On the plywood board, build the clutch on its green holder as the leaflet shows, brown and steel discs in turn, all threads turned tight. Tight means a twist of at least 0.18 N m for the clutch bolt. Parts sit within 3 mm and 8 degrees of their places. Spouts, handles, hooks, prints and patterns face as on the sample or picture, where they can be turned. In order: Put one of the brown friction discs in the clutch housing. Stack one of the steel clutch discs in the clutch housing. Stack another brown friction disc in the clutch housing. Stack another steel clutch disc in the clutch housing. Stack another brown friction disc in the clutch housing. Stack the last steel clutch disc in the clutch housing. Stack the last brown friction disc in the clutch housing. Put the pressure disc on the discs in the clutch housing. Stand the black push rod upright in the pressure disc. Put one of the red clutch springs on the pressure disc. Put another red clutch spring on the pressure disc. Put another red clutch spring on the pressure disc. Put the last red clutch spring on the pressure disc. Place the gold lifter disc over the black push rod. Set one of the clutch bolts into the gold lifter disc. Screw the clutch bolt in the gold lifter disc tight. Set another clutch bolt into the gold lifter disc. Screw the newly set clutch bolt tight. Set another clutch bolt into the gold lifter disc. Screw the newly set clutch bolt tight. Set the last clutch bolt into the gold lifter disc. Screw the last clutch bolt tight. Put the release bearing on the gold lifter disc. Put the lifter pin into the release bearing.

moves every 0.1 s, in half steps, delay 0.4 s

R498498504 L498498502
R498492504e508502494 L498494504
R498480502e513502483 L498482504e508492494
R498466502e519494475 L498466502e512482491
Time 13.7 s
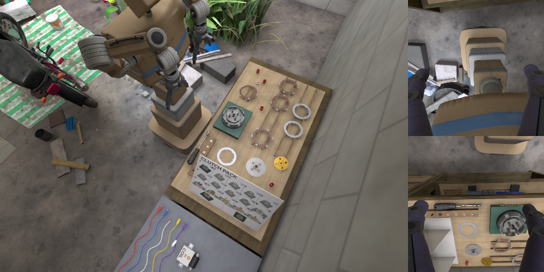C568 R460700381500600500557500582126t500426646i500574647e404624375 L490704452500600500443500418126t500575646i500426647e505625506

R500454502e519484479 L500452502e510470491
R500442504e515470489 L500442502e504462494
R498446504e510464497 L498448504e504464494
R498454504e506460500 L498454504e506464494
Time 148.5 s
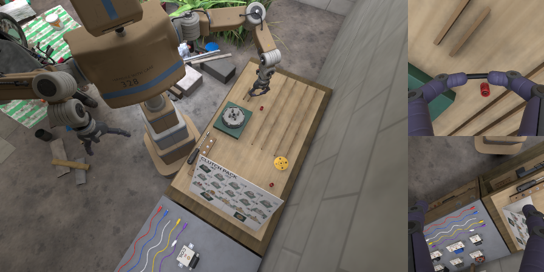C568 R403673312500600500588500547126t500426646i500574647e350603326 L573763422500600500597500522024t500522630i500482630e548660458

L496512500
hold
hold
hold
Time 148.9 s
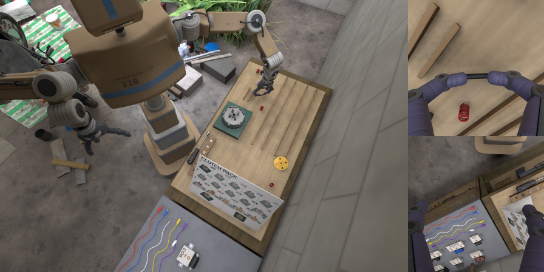C568 R403673312500600500588500547126t500426646i500574647e350603326 L580772428500600500598500522024t500522630i500482630e549664453

hold
hold
L498494500
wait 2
L498496500
hold
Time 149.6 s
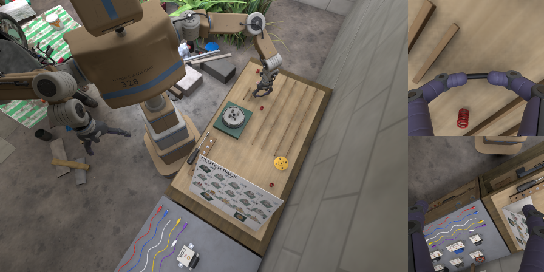C568 R403673312500600500588500547126t500426646i500574647e350603326 L580775428501600500598499522024t500522630i500482630e549665452

L496498500
L496502500
L496508500
L496512500
L496512500
L498506500
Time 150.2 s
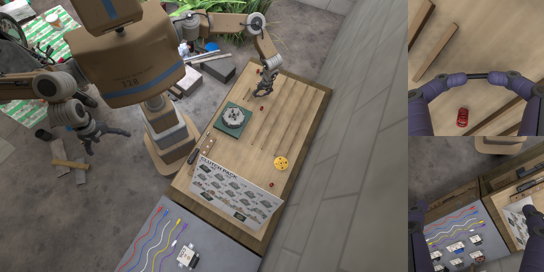C568 R403673312500600500588500547126t500426646i500574647e350603326 L581775428501600500597499522024t500522630i500482630e549665452

L498500502
hold
hold
hold
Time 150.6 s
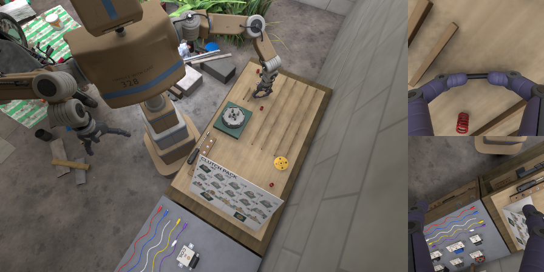C568 R403673312500600500588500547126t500426646i500574647e350603326 L580777427500600500597499522024t500522630i500482630e549667451

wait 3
Lt500498499i500503499
L496498502t500500499i500501500
Lt500502500i500498500
Lt500505500i500495500
Lt500506500i500492500
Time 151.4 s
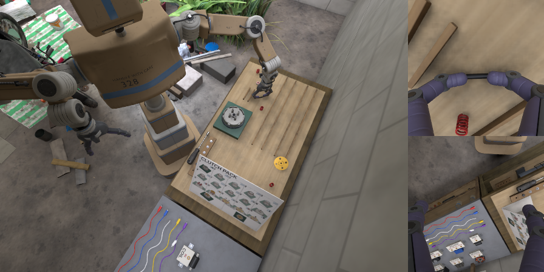C568 R403673312500600500588500547126t500426646i500574647e350603326 L581778427501600500598499522024t500522630i500482630e549667450

Lt500503500
hold
Li500499500
hold
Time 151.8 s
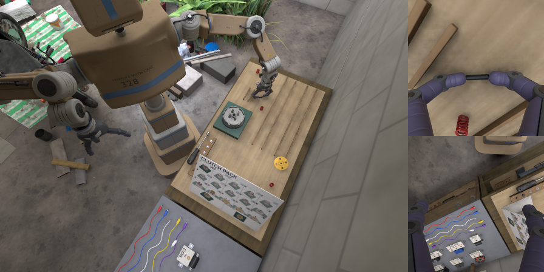C568 R403673312500600500588500547126t500426646i500574647e350603326 L580778428501600500597499522030t500525630i500479630e549667451

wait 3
L498484502500494498500
L498472502500486496500
L496474500499464488500
L494484500501444482500
